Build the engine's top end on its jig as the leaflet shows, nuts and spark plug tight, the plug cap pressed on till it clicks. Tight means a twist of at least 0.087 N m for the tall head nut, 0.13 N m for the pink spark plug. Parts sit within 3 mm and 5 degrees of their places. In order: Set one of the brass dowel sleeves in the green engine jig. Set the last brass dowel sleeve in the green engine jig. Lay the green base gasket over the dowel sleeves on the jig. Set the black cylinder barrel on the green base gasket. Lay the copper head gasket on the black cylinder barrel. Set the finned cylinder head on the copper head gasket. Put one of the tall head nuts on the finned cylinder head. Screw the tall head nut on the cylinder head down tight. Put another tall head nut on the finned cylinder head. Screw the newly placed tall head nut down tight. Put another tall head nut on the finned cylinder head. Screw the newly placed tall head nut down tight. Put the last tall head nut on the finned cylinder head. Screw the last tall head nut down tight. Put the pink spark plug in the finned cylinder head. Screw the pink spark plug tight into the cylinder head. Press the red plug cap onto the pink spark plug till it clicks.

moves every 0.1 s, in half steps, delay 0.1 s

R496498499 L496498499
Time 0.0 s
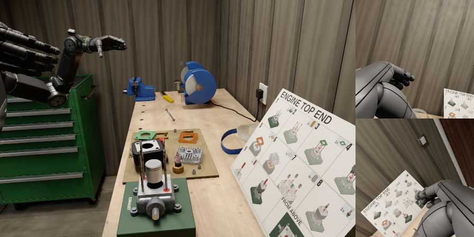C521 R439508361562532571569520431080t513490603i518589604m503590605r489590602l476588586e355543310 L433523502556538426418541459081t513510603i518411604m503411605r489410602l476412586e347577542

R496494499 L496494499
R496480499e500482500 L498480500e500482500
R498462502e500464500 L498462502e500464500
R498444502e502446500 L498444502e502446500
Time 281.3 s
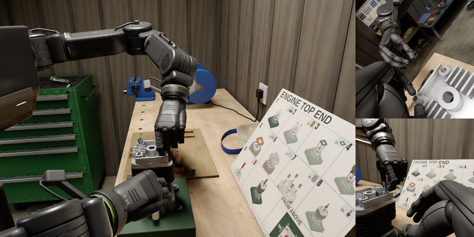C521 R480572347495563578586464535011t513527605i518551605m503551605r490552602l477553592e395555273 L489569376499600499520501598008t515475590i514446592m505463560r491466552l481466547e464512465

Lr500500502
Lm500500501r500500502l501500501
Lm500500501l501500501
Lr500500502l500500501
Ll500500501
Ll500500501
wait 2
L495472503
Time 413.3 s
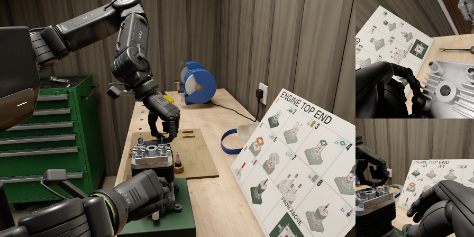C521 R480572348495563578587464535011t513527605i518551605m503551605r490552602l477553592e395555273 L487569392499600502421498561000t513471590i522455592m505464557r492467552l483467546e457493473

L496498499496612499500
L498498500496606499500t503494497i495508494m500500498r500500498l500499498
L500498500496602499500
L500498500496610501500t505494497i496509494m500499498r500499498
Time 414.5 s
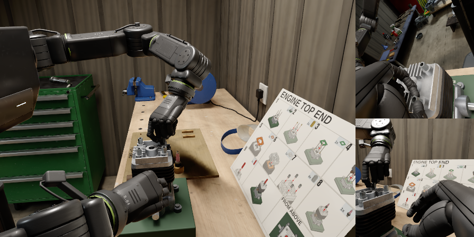C521 R480572347495562578586464535011t513527605i518551605m503551605r490552602l477553592e395555273 L487569390500600500571500571001t516472590i517454593m506462553r492465547l482465543e464514465

hold
L499498504500498500500t501494498i500507496r500499500
L499498504500492498500t500498500i500502499r500499500
L499498504500472498500t500501500i501500500r500501500
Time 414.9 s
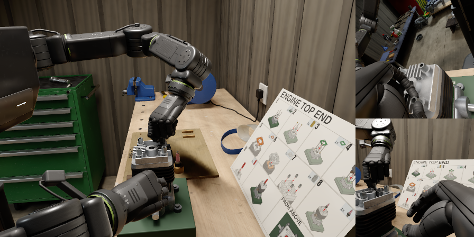C521 R480572347495562578586464535011t513527605i518551605m503551605r490552602l477553592e395555273 L486569390500600500570500571002t515472590i515454593m506462553r492464547l482465543e464514466

L502498502500448500500i501499500r500501500e487484532
L502500502500414500500t500502500i500498500
L501500504500386500500t500503499i500498499
L501498504500370498500t500504500i500496499e464440556
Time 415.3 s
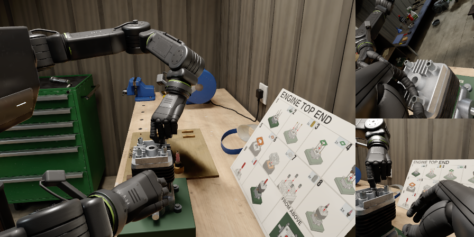C521 R480572347495562578586464535011t513527605i518551605m503551605r490552602l477553592e395555273 L487569391500600502536498593006t515474590i516451593m506462553r492465547l482465543e461510473

L499496504498368498500t500501500
L497496504496378497500t500499500
L495496503496388499500i500497500m500501502r500500501l500500501e481424492
L494496501496396499500t500499500i499498500m500501505r500501505l500501504e492472498
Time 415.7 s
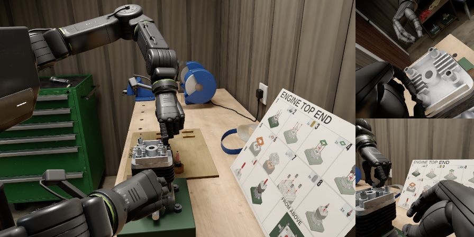C521 R480572348495562578586464535011t513527605i518551605m503551605r490552602l477553592e395555273 L488569392500600502466498594008t515475590i516447592m506462553r492465547l482465543e456496477

L496498501498388500500i499499500e509522498
L498496502498374498500m500500505
L501496504499360496500i499501499m500500505r500500502l501502503
L500496502499356496500l501501503e535484407
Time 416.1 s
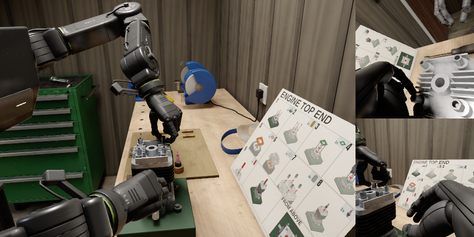C521 R480572348495563578586464535011t513527605i518551605m503551605r490552602l477553592e395555273 L487569392498600501414497551007t515475590i515446592m506463560r492466552l482467547e458499474

L496498501499354496500r500500502l500500503e527442367
L494496501503354496500t499500500l500500501e511406335
L493498503505354497500r500500502l500500501e491400319
L493496503505356497500e471408317
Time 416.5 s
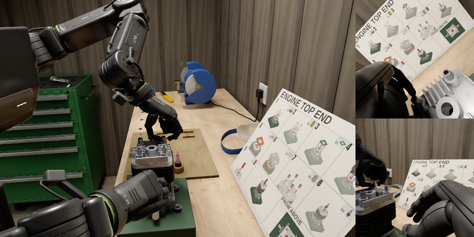C521 R480572347495563578586464535011t513527605i518551605m503551605r490552602l477553592e395555273 L487569392498600499404498471007t514475590i515447591m506463562r492466554l482467550e461487451

L495496503505390497500e471438362
hold
L497496504
L497498505502494500500
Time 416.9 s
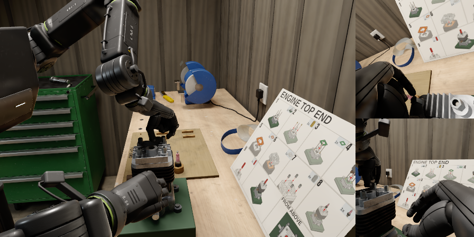C521 R480572347495562578586464535011t513527605i518551605m503551605r490552602l477553592e395555273 L487569392500600500429500430007t514475590i515447591m506463562r492466555l482467550e457480435

L497498504500498500500
hold
hold
L498500502500502500500i500504500
